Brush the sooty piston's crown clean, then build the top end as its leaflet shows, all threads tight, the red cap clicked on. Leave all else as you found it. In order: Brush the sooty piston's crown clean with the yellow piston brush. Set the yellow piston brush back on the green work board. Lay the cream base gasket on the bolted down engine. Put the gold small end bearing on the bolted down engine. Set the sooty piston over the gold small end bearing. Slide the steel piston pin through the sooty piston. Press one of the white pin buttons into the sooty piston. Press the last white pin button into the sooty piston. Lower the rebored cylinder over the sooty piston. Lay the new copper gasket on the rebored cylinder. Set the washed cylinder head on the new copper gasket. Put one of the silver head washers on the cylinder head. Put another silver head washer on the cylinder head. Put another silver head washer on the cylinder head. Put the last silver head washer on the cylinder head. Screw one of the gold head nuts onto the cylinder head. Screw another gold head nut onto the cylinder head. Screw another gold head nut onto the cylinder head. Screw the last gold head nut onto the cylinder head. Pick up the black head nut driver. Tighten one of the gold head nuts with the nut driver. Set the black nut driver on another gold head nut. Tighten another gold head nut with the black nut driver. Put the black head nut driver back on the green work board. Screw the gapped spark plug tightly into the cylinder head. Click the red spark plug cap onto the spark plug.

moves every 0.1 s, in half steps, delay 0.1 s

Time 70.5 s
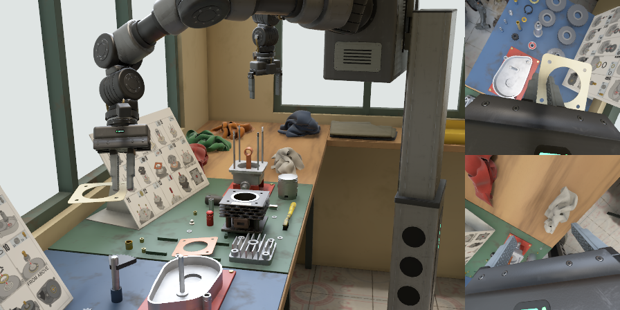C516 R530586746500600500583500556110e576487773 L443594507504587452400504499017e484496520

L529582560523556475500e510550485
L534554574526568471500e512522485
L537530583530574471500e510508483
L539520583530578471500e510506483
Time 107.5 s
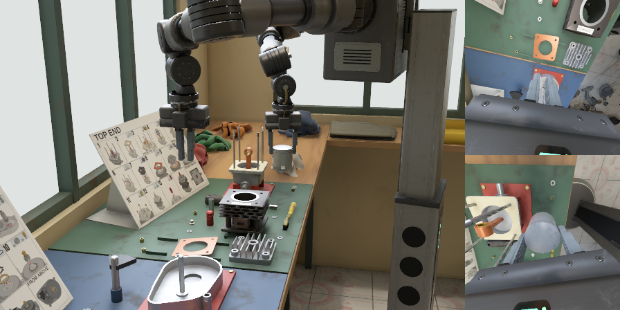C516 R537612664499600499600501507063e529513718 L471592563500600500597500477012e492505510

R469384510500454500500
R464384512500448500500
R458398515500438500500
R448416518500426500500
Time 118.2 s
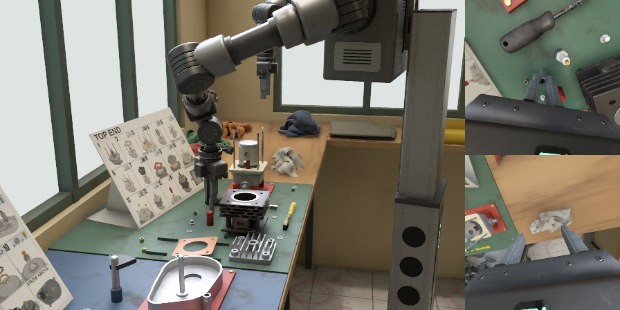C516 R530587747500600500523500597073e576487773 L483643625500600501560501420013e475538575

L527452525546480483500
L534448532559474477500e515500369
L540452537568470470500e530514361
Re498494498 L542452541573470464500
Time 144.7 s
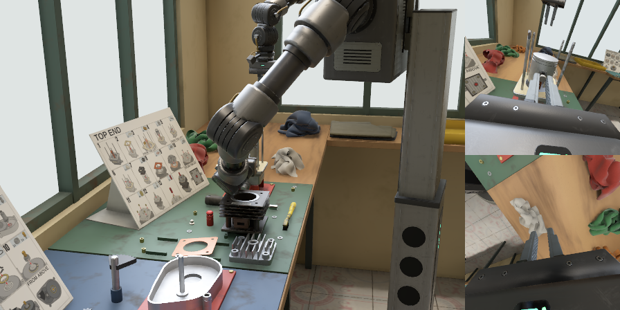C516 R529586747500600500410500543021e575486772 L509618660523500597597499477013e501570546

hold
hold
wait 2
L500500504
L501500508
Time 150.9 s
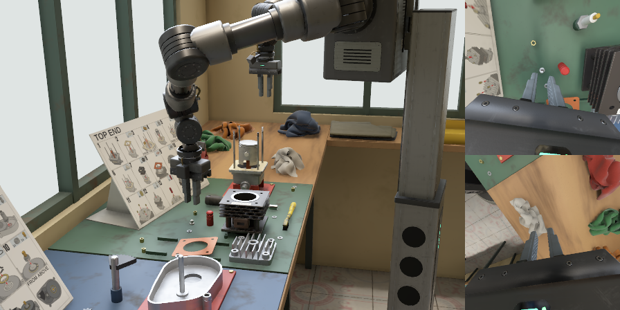C516 R530586747500600500410500543021e575486772 L469638609501600503584500445021e472528562

hold
hold
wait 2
L502500500
hold
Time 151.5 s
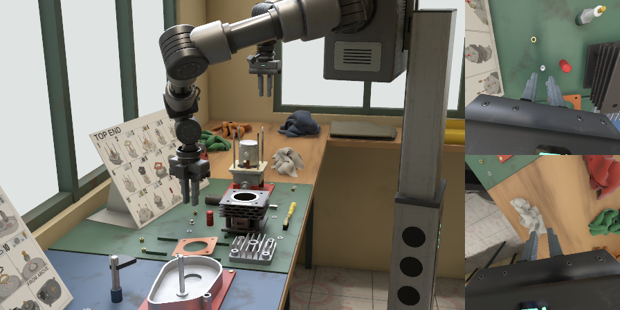C516 R530586746500600500410500543021e575486772 L469639609500600501583500445021e472528563

L502500500
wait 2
L500508500
L500518500
L500534498498500502500
L500546500
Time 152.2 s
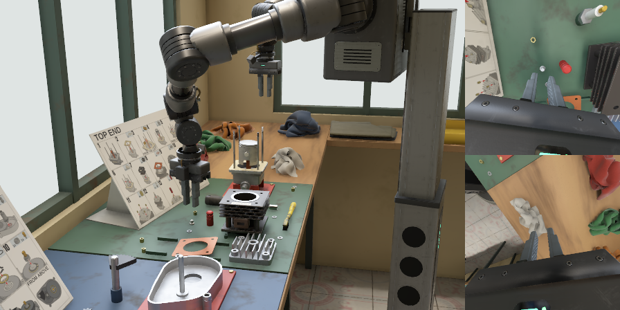C516 R530586746500600500410500543021e575486772 L469640609501600500583500445021e472529563

L500550498
L500546498
L500536500
L500526500
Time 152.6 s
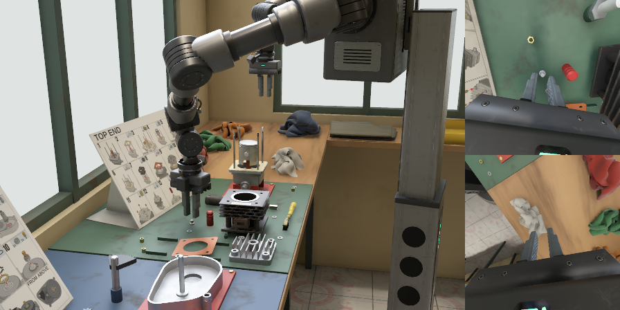C516 R529586747500600500410500543021e575486772 L469650609500600499583500445021e474536567

L502514500
hold
hold
L500500500500500500487
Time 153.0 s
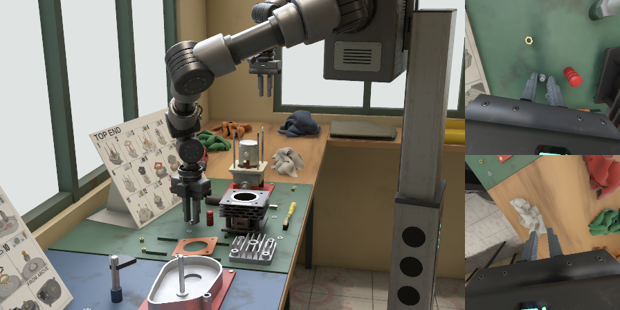C516 R530586746500600500410500543021e575486772 L469652609500600500583500445021e474537567

hold
hold
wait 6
L498500500
hold
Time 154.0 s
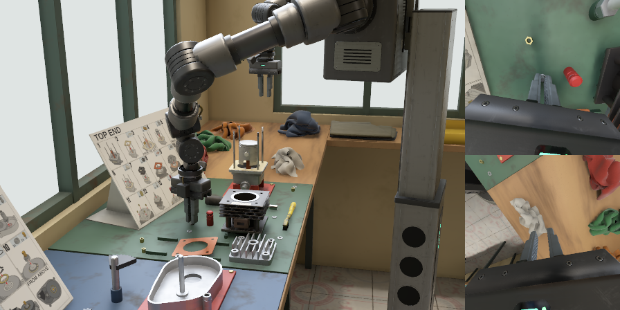C516 R530586746500600500410500543021e575486772 L469652609500600500583500445008e474537567

hold
hold
R501502490496500504489 L500490500
R501508476489500507500 L502480500502500500500
R504516450477500511500 L513464508508498497500
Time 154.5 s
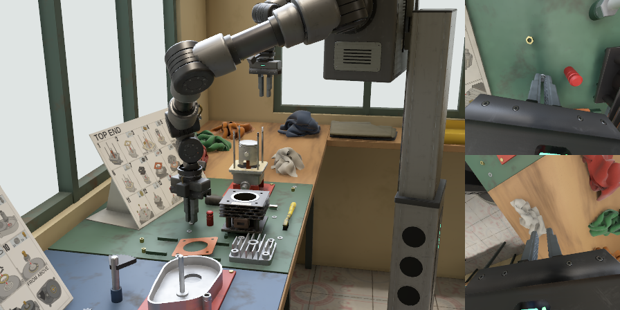C516 R529587745499600499410500543011e575486772 L469651609500600500583500445008e474537567

R507522426466500516500 L528450517517498492500e493468459
R510530400453500521500 L548436534528496485500e495464441
R510534380445500526500 L565430546541496479500e503472424
R511536368438500529500 L584430558549496474500
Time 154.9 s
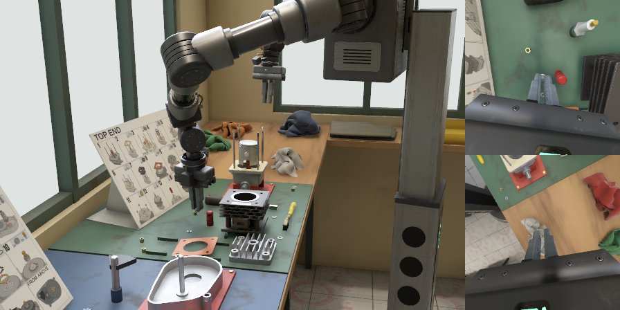C516 R531591731489596476410500543009e582493777 L475642613505599512584502446008e473532561

R510532362436500533500 L591432565558496471500
R510532362434500533500 L599436568560496467500
R510530366434500533500e546614501 L601440568562496465500
R511528368434500533500e533618490 L604444571565496463500
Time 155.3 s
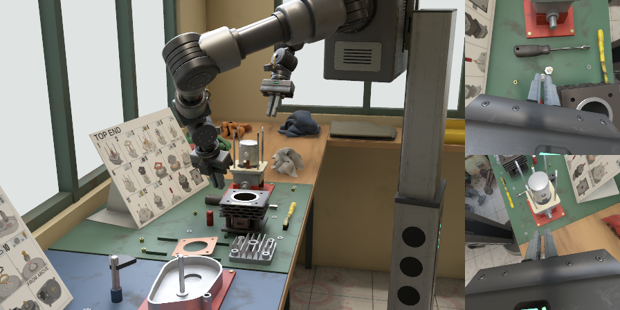C516 R533598702471572437410501543009e595516781 L494628627524583550587505450008e478533541

R513526373436500533500e521624476 L603448570565496461500
R515526371434502533500e514636463 L603448568565496461500
R515526375434502533500 L601446566565496461500
R514524383438502531500 L599446564565496463500
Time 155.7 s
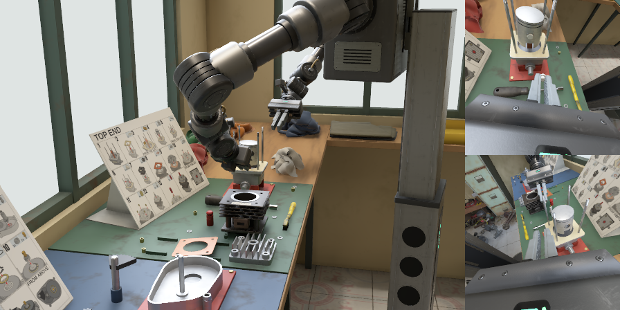C516 R535603679460533415410501543009e597540775 L513618640539548578589503454008e486544535

R512520395446500528500 L594448559561496465500
R506516410459500521500 L581454552554498470500
R498510429474502513500 L566464540543498475500
R492504451487502507500 L545476527532498482500
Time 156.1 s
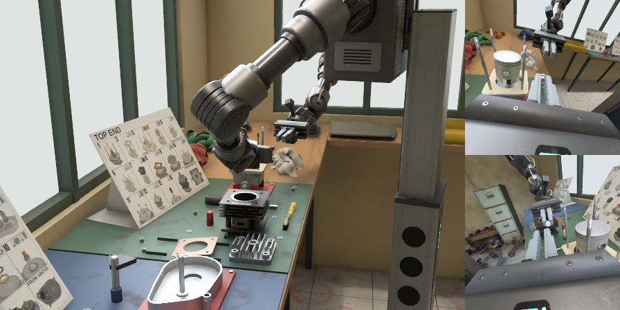C516 R537606662457503410410500543009e596561763 L528609650543511589590501456008e494559537

R490502467 L530484518521498488500
R494500481 L515492508
hold
hold
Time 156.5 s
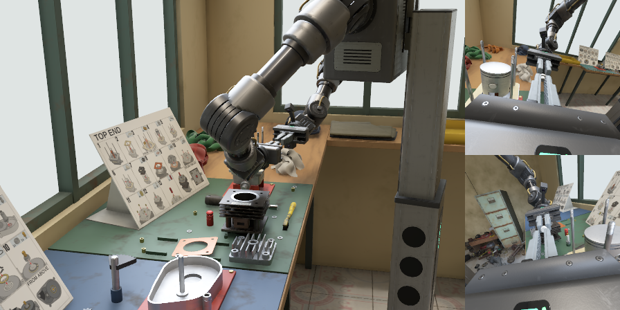C516 R535607657457500410410500543009e595564760 L532607652543500590590500457008e497563539

R500500500 L500500500500500498500
hold
L500500500
hold
R498500500
R498500498
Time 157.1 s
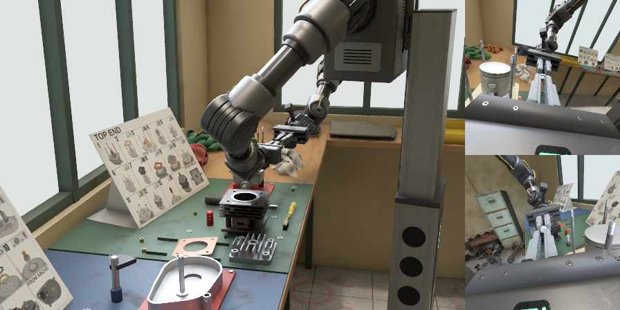C516 R535607657457500410410500543009e595564760 L532607652543500590590500457008e498564539

R496500496
R495502493
R493502491
R493502491
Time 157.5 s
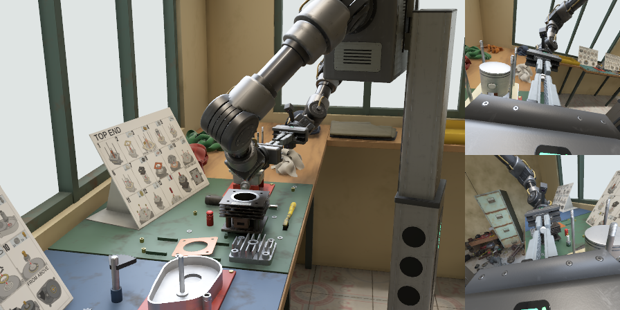C516 R534607656457500410410500543009e594564759 L532607652543500590590500457008e498564539

R493500491
R495500493
R497500494
R498500496
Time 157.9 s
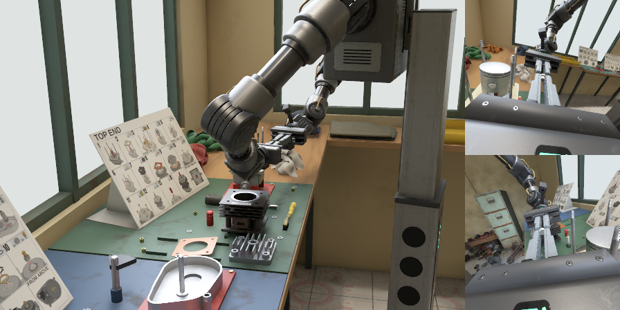C516 R533607655457500410410500543009e593565758 L532607652543500590590500457008e498564539

R498500496
R498500496
R498500496
R498500496
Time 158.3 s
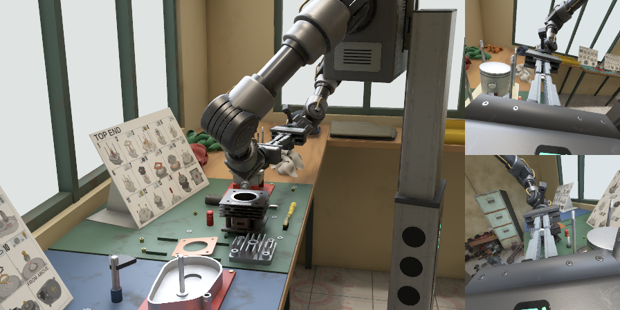C516 R533607654457500410410500543009e593565757 L532607652543500590590500457008e498564539

R498498496
R500500500
hold
hold
hold
